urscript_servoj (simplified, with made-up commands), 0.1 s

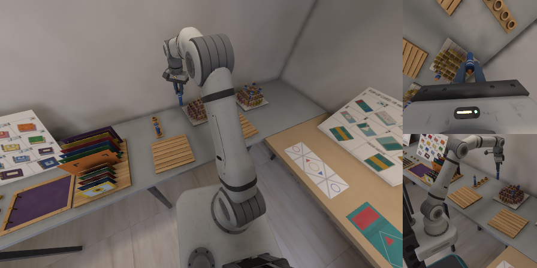R joints -12 35 76 0 69 42, 665 132 1017, 0 0 -100, 49 87 0, 19. Torso joints 458. Camera -3 136 1482, 60 -12 -79, -19 -98 0
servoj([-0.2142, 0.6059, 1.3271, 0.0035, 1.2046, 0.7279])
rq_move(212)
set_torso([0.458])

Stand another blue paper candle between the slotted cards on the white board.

servoj([-0.1271, 0.5591, 1.3729, 0.0007, 1.2077, 0.6363])
rq_move(255)
